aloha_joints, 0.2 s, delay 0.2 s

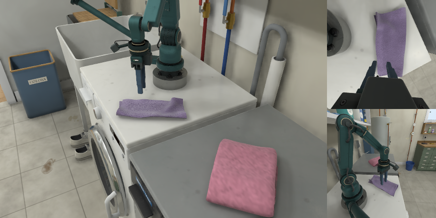R joints 4 6 128 1 46 -100, 200 -50 77, 0 1 -100, 99 11 0, 29. Camera 990 275 595, -77 -24 -59, -29 96 0
[0.064, 0.112, 2.232, 0.018, 0.797, -1.754, 0.36]

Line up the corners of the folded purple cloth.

[0.256, 0.216, 2.153, 0.006, 0.773, -1.968, 0.36]
